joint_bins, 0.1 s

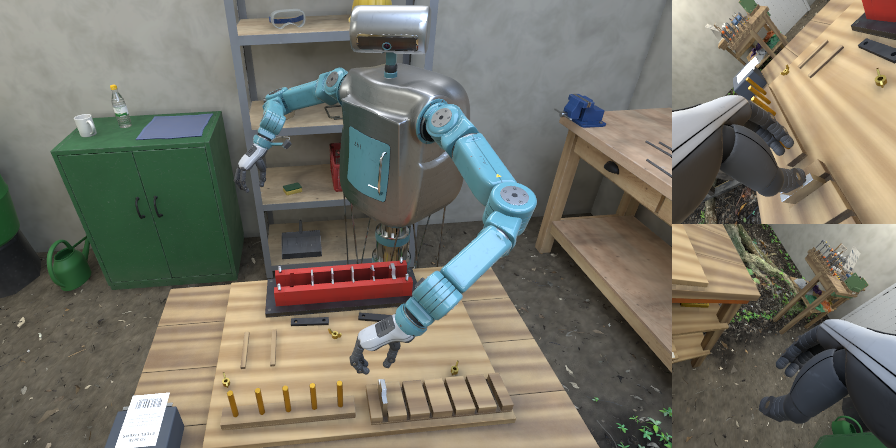R joints 42 66 -49 137 38 -80 63, 403 -257 1025, 0 1 -100, 100 0 0, 40, tips 15 19 124, 21 74 126, 4 74 125. L joints 50 70 -52 67 105 -52 -47, 499 513 974, 0 0 -100, -88 48 0, 29, tips 15 -25 124, 21 -69 125, 4 -69 125. Torso joints 393. Base. Camera 878 953 1716, -46 -69 -56, -82 57 -3

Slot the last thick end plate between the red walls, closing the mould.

128 128 128 128 128 128 128 107 128 128 128 128 128 128 128 128 128 130 123 130 115 130 123 118 78 128 128 128 128 128 128 128 128 128 128 128 128 128
